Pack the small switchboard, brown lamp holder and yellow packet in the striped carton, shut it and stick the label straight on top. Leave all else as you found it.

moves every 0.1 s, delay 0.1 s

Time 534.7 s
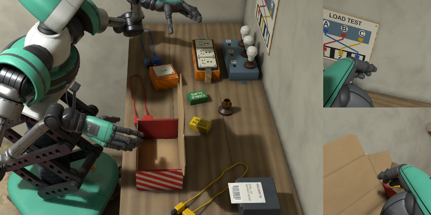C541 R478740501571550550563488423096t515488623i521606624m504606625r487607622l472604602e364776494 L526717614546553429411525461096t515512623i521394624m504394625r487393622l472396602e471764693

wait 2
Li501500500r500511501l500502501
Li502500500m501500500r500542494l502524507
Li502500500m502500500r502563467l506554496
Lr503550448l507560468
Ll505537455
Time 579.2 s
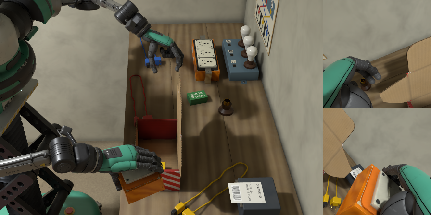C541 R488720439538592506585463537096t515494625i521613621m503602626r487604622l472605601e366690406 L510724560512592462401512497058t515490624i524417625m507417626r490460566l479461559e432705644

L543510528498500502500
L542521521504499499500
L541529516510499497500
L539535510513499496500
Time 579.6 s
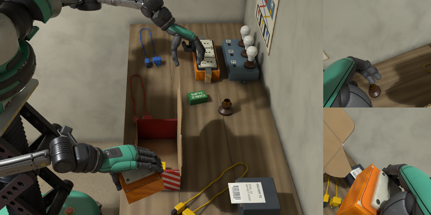C541 R488720439538592506585463537096t515494625i521611621m503602626r487604622l472605601e366690406 L529729572510592462400509498058t515490624i524417625m507417626r490460566l479461559e433705643

L536539506515499494500
L535541504517498493500
L534542503518498493500
L534543502518498493500e518512469
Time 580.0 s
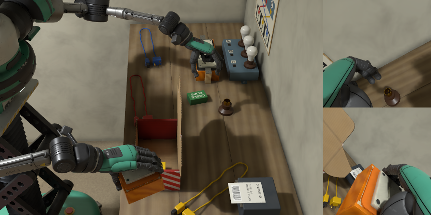C541 R488720439538592506585463537096t515494625i521611621m503602626r487604622l472605601e366690406 L546745577517597483401517499058t515490624i524417625m507417626r490460566l479461559e441712633

L534542501518499493500e519510465
L534542501518499492500e519510460
L532539501517499492500
L518524499511499495500
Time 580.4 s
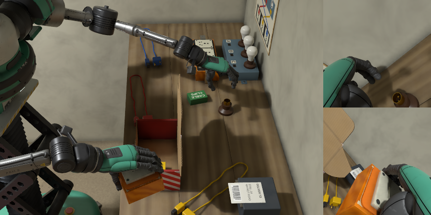C541 R488720439538592506585463537096t515494625i521611621m503602626r487604622l472605601e366690406 L562763581526596507404526502058t515490624i524417625m507417626r490460566l479461559e448716619

L504509497
hold
hold
hold
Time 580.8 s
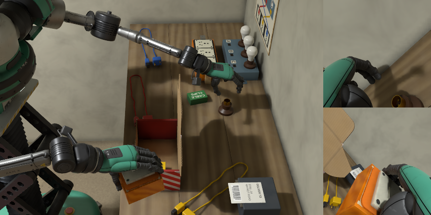C541 R488720439538592506585463537096t515494625i521611621m503602626r487604622l472605601e366690406 L566767581529595513404529503058t515490624i524417625m507417626r490460566l479461559e451718611

hold
hold
L497500498
hold
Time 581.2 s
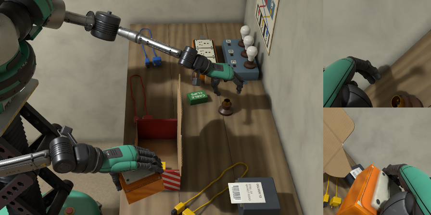C541 R488720439538592506585463537096t515494625i521611621m503602626r487604622l472605601e366690406 L566768581529595514404529503058t515490624i524417625m507417626r490460566l479461559e451718611

hold
hold
L499517499t500497500i500503500m500503500
L500533498t500495500i500505500m500505500
Rr501490502 L499537498t500495500i500505500m500505500
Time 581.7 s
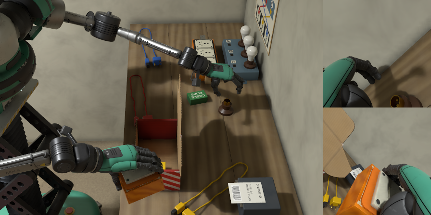C541 R488720439538592506585463537096t515494625i521611621m503602626r487604622l472605601e366690406 L566770580529595513404529503057t515489624i524417625m507417626r490460566l479461559e451718610

L498530499t500496500i500505500m500506500
L497517499t500496500i500505500m500506500
L497505499t500496500i500505500m500506500
Lt500496500i500505500m500506500
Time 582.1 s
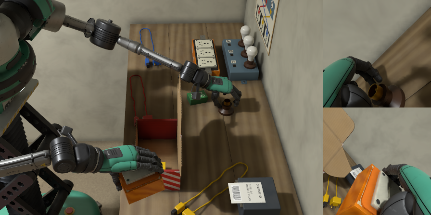C541 R488720439538592506585463537096t515494625i521611621m503602626r487604622l472605601e366690406 L566783580529595514404529503044t515484624i524424625m506425626r490460566l479461559e451722604

Lt500496500i500505500m500506500
Lt500496500i500505500m500506500
Lt500495500i500501500m500506500
Lt500495500m500500499
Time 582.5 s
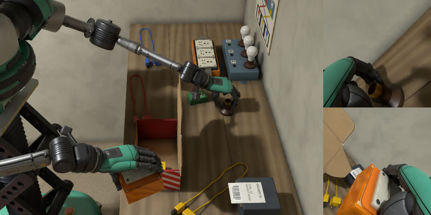C541 R488720439538592506585463537096t515494625i521611621m503602626r487604622l472605601e366690406 L566783580529595514404529503035t515480625i524429626m506431626r490460566l479461559e451722604

Lt500494500
Lt500493500
Lt500493500m500501500
R497502501500499500500 L498498500t501493500m500501500
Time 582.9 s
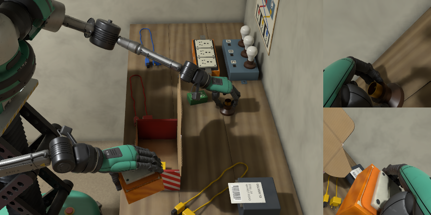C541 R488720439538592506585463537096t515494625i521611621m503602626r487604622l472605601e366690406 L566783580529595514404529503032t514477625i524428626m507430625r490460566l479461559e451722604

R492508514499494500500 L498484500t501497499
R485515527499488501500 L497468500t501490497i499506499m500505498r500500499l500499499
R481518534498485502500 L492458501498501501500t502482495i499510498m499509497r500500497l501500498
R481519535498484502500 L484457503496503504500t502476493i499513497m499511496l501500497e497485529
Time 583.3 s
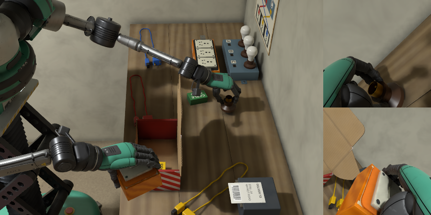C541 R486723445536593508582464545096t515494625i521611621m503602626r487604622l472605601e365691406 L566776580529595514404529503030t515474625i524428626m507431625r490460566l479461559e451721607

R482519535498484502500 L474458507494505507500r500500497l501500497e492483537
R483518532498485502500 L465460509492506509500r500500497e487483541
R488510519499491501500 L458463510493507508500l500500498e481483542
R494503506 L455466510496507505500r500500497l500500498
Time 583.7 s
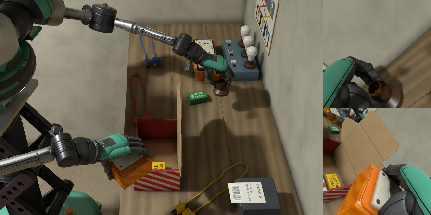C541 R479731461531594512570468564096t515494625i521611621m503602626r487604622l472605601e367693407 L556758583521598504402521507026t514472625i525429626m506433625r490460562l479461556e447714623

L452468511500506500500
L450472511504505495500i498513497r500499497l500499498
L449474512507505491500
L452477511507505490500
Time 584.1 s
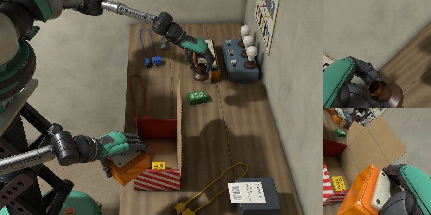C541 R478732463531594513569469566096t515494625i521611621m503602626r487604622l472605601e367693407 L537745588522597502404522515026t514472625i525429626m506433625r491460559l479461553e434706642

L469486506505504494500r499499498l500499499
L488495501
L498500498
Lr500498499l500499499
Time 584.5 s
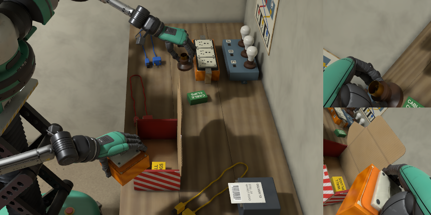C541 R477732463531594513569469566096t515494625i521611621m503602626r487604622l472605601e367693407 L524738591532594508407530522026t514472625i525429626m506433625r490458557l478459552e424698651

R499501498
hold
L497500500
L498500501
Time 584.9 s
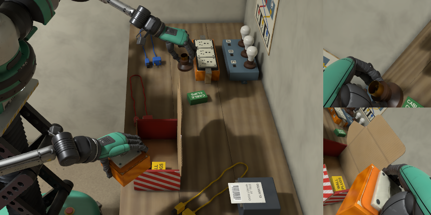C541 R478732462530594513569469566096t515494625i521611621m503602626r487604622l472605601e367693407 L524738591531595508407529522026t514472625i525429626m506433625r490457556l478458551e424698651

hold
hold
hold
Rr500489503 B500499501
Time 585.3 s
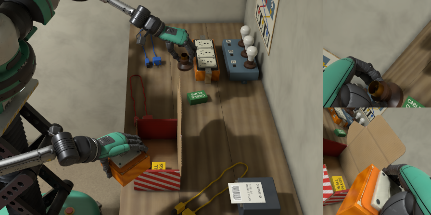C541 R478732462530594513569469566096t515494625i521611621m503602626r487604622l472605601e367693407 L524738591531595508407529522026t514472625i525429626m506433625r490457556l478458551e423698651

B500492510
B500481527
B500468545
Lt504478493i497513497m501508498 B501460556
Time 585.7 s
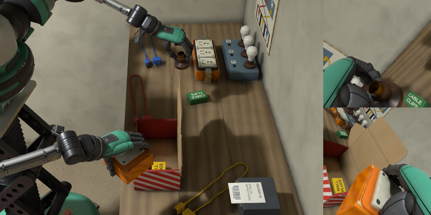C541 R481732464530594514565469569096t515494625i521611621m503602626r486604623l472605601e371693403 L520739596531595509406529517026t514472625i525429626m506433625r490457556l478458551e418698649

B501457559
B501459556
B500467545
B500480529
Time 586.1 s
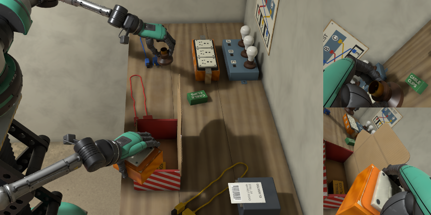C541 R487732464527594520552468579096t515494625i521611621m503602626r486604623l472605601e390693388 L504738600529595515404529501026t515472625i524429626m507433625r490457556l478458551e395698638

hold
hold
L497501504
hold
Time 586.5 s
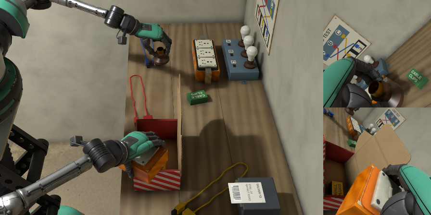C541 R490733465526594521550469581096t515494625i521611621m503602626r486604623l472605601e397693384 L502738602528595516404529498026t515472625i524429626m507433625r490457556l478458551e388697634

hold
hold
Lt501478493
hold
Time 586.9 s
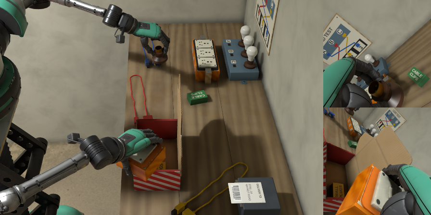C541 R488732466526594520550469581096t515494625i521611621m503602626r486604623l472605601e396693384 L501738602529595515404529498026t515472625i524429626m507433625r490457556l478458551e388697635

Rt497535502r501490502
R498500499
R498502505500498500500
R501510524499492500500
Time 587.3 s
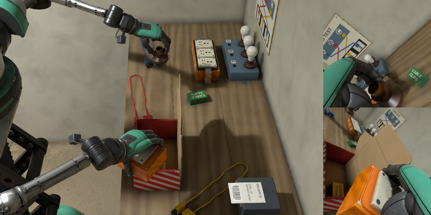C541 R489732466526594520550469581096t515494625i521611621m503602626r487604623l472605601e397693384 L501738602528595515404529498026t514472624i524429626m507433625r490457556l478458551e388698635

R503517542497487500500
R504520550497485500500
R505520551497485500500
R504520550497484500500e545518537
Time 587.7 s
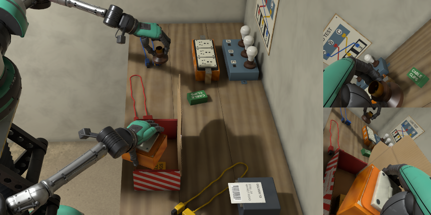C541 R491740484521595521534472590096t515494625i521611621m503602626r487604623l472605601e409700391 L501738602528595516404529498026t514472624i524429626m507433625r490457556l478458551e388697635

R503519550498484499500e543515541
R503519550498485499500
R503520550497485499500
R504519550497485499500
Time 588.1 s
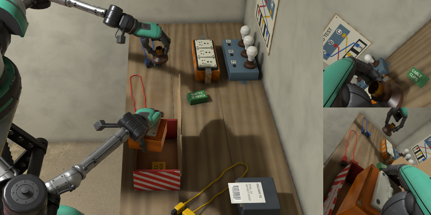C541 R493748507516596521512477597096t515494625i521611621m503602626r487604623l472605601e426707406 L501738602528595516404529498026t514472624i524429626m507433625r490457556l478458551e388697635

R503516544498487499500
R500509524499493499500
R498502505500498499500
hold
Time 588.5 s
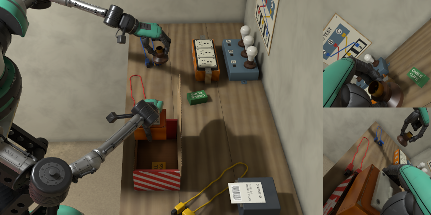C541 R494754522513597520497480598096t515494625i521611621m503602626r487604623l472605601e436712423 L501738603528595515404529498026t514472624i524429626m507433625r490457556l478458551e388697635

hold
hold
Lt503479493
R500499500
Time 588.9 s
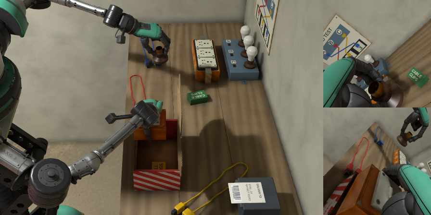C541 R494754522514597521497480598096t515494625i521611621m503602626r487604623l472605601e436712422 L501738602528595515404529498026t514472624i524429626m507433625r490457556l478458551e388697635

hold
hold
R498500499
hold
R499500499
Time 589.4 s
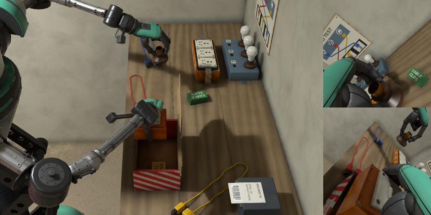C541 R495754522514597521497480598096t515494625i521611621m503602626r487604623l472605601e436712423 L501738602528595515404529498026t514472624i524429626m507433625r490457556l478458551e388697635

R507508496
R518520493
R516532494e505510521
R506538497e502513518
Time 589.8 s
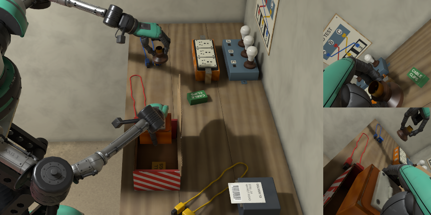C541 R500759521514597521497479598096t515494625i521611621m503602626r487604623l472605601e436713425 L501738602528595516404529498026t514472624i524429626m507433625r490457556l478458551e388697635

R500540498e499516517
R498541498e498517518
R498535499e499514518
R497529499e499511516
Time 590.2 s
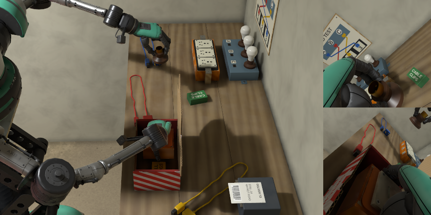C541 R501776520514597521497479598096t514493625i521611621m503602626r487604623l472605601e435720430 L501738602528595516404529498026t514472624i524429626m507433625r490457556l478458551e388697635

R497526497t502540502i500479506m501486499r501497500
hold
hold
hold
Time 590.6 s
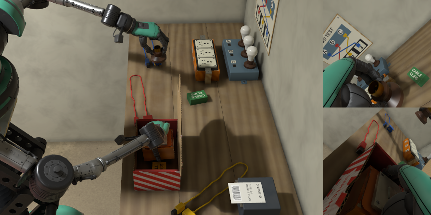C541 R500778521516597516497484599096t510492624i522609622m503602626r487605622l472605601e436720432 L500737603529594515404530498026t514472624i524429626m507433625r490457556l478458551e388697635

R499510497
R498499499507499502500
R499495500512498502500
R498495500516498501500
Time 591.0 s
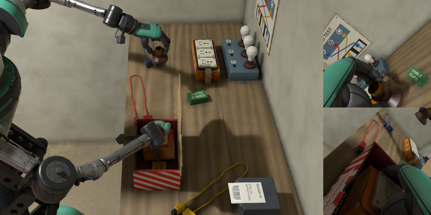C541 R501777521514597518497482598096t512493624i522610622m504602626r487605622l472605601e436720431 L501738602528595515404529498026t514472624i524429626m507433625r490457556l478458551e388698635

R497498499516498501500t501539502r500494501
R497502499513498500500
R497509499508499500500
R498514496
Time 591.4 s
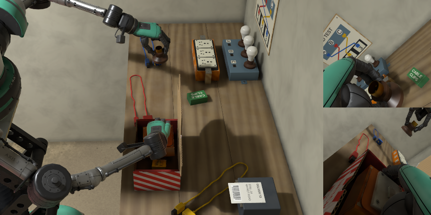C541 R500775523513592536495465593096t512494625i522610621m504603626r487605621l472605601e432725431 L501738602529595515404529498026t514472624i524429626m507433625r490457556l478458551e388697635

R499511494498500501500
R499504493494501500500
R498502493492501499500t500538502r501493502
R498502492492501500500e509488503
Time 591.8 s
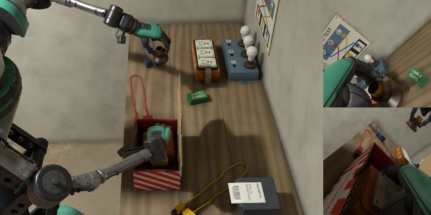C541 R500780520513594531496470595096t512494625i522610621m504603626r487605621l472605601e432726431 L501738602528595515404529498026t514472624i524429626m507433625r490457556l478458551e388697635

R499501494495501500500
hold
hold
hold
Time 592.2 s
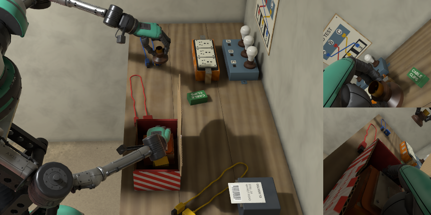C541 R501781519513596525497476597096t512494624i522610621m504603626r488605621l472605601e433723430 L501738602528595515404529498026t514472624i524429626m507433625r490457556l478458551e388697635

Rt499538501i500478505r501494501
hold
R498499499
R497499499
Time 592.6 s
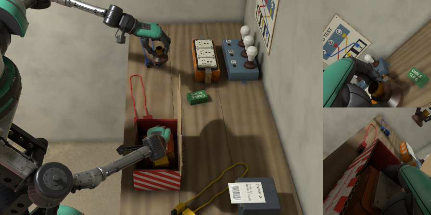C541 R500781519513596525497475597096t511494624i522609622m504602625r488605621l472605601e433723430 L501738602528595515404529498026t514472624i524429626m507433625r490457556l478458551e388697635

hold
Ri499481505r500493502
hold
hold
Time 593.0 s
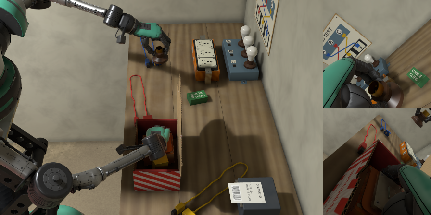C541 R500780519513596525497475597096t510494624i522609622m504602625r488605621l472605601e433723430 L501738602528595515404529498026t514472624i524429626m507433625r490457556l478458551e388697635

R499503502499500500500
R500506505498500500500
R500505505497500500500t502538502i499480505
R500503503
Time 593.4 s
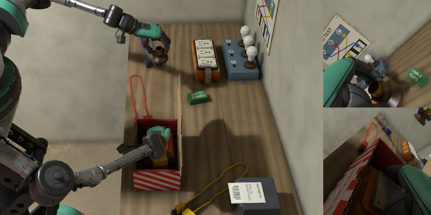C541 R500782520513596523497477597096t511494624i522609622m504602625r488605621l472605601e434723432 L501738602528595516404529498026t514472624i524429626m507433625r490457556l478458551e388697635

R499503501499501499500
hold
R498503499499500499500
Rt499539501r500495501
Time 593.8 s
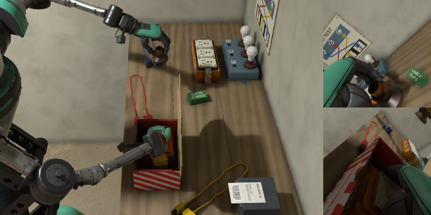C541 R501782521513597522497478598096t512494624i521610621m504602625r488605622l472605601e434723433 L501738602528595516404529498026t514472624i524429626m507433625r490457556l478458551e388697635

Rt499529502i500485504m500489500r500496501
Rt499509502i500495502m500496500r500499500
Rt500499500i500501500m500501500r500501500
R498502500t500499500i500501500m500501500l500502499
Rt500501500i500500499m500502500r500502500l500503498
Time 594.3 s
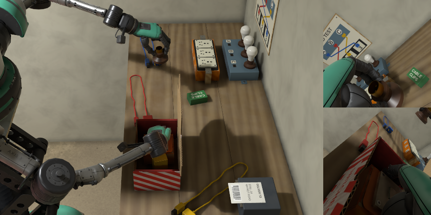C541 R501782521513597522497479598096t512491624i521612621m504603625r487606621l472605601e434723433 L501738602528595515404529498026t514472624i524429626m507433625r490457556l478458551e388697635

Rt500501500i500500499m500502500r500502499l500503498
Rt500499500i501501499m500503500r500503499l500503498
Ri501502499l500501500
Rm500501499l500498501
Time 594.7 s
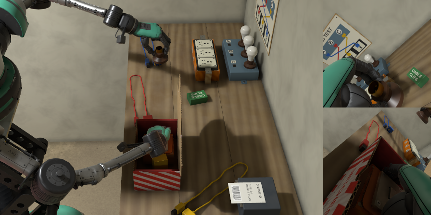C541 R501783521513597521497479598096t512490623i521613619m504606625r487609621l471609599e434723433 L501738602528595515404529498026t514472624i524429626m507433625r490457556l478458551e388697635

Ri500499500l500496502
Ri500498501l500497502
Rt500501500i500497502
R499498499i500496502
R499488499t500501500i500496502l500499500
R499477499t500501500
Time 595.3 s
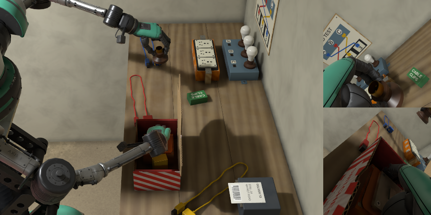C541 R501782521513597521497479598096t513488623i522612620m504607624r487610620l471606601e434723433 L501738602528595515404529498026t514472624i524429626m507433625r490457556l478458551e388697635

R498469498t501497499m500502499
R497467497t502496499i499500501l500502499
R495465496i499499502
R495466495t501498499e507483495
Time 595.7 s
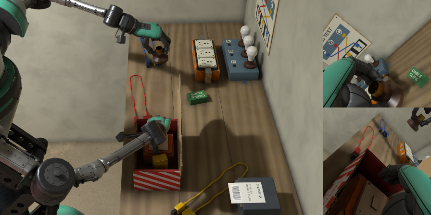C541 R500770521514597521497479598096t513487622i522610622m504609624r487610620l471606601e435718429 L501738602528595515404529498026t514472624i524429626m507433625r490457556l478458551e388697635

R496479497i500498500
R498493498i500499500
Rt501499500 Lt503480494i498514496m500509496
hold
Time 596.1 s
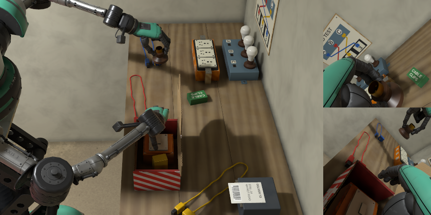C541 R499761520514597521497479598096t514485621i521608623m504609623r487610620l471607600e436714425 L501738602528595515404529498026t514472624i524429626m507433625r490457556l478458551e388697635

hold
hold
hold
Rt500501500i501500500r500493501l500499501
Rt500502501i502499501m501499501r500461498l501483506 Lt503478494m499507498
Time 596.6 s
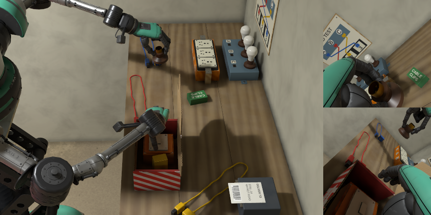C541 R499761520514597521497479598096t515484621i521608623m504609623r487610620l471607600e436714425 L501738602528595515404529498026t514473625i524430625m507434625r490457556l478458551e388697635

Rt500503501i502498501m502498501r502435472l506446499
Rt500503501i502497501m502497501r502445452l508435471
Rt500502501m501498501r503473452l505456455
Rr501495474l502486465
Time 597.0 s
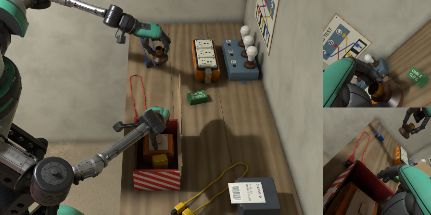C541 R499761520513597521497479598096t515487622i523606624m506607624r489545593l477552598e436714425 L501738602528595515404529498026t514473625i524430625m506434625r490457556l478458551e388697635

Rl500500484
Rr500500497
R499500497501504501500t500505501i500491501m500495500l501501497
R499501493502512502500
